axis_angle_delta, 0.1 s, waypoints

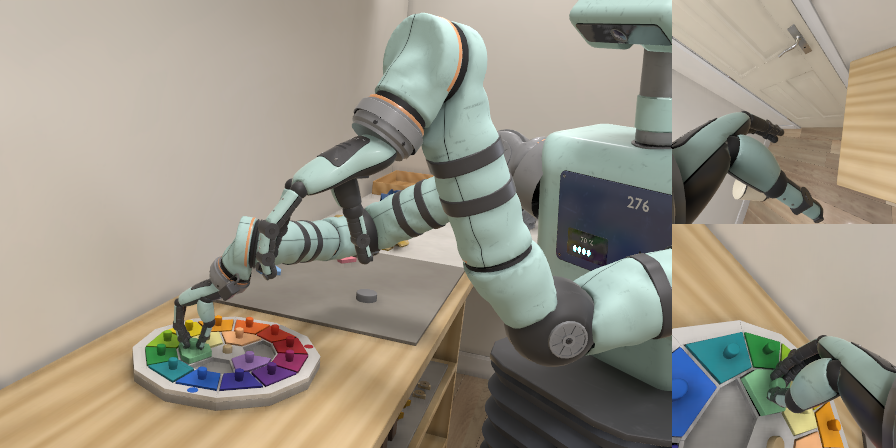R 529 -411 42, 0 0 -100, 63 -78 -1, 7, tips 12 30 104, 20 48 105, 6 49 105. L 575 53 326, 0 0 -100, -100 0 0, 81, tips 13 10 103, 18 -89 104, 3 -89 105. Base. Camera 859 560 504, -49 -84 -24, -87 49 8

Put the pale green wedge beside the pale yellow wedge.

right position: 0.0 0.0 -0.8; rotation: 0.10 -0.86 -0.50 0.1; gripper: 0.0; thumb: 0.1 1.0 -0.3; index: -0.2 -0.5 -0.2; middle: 0.0 -0.3 -0.1
left position: 0.0 -0.1 0.0
base: 0.0 0.0 0.0
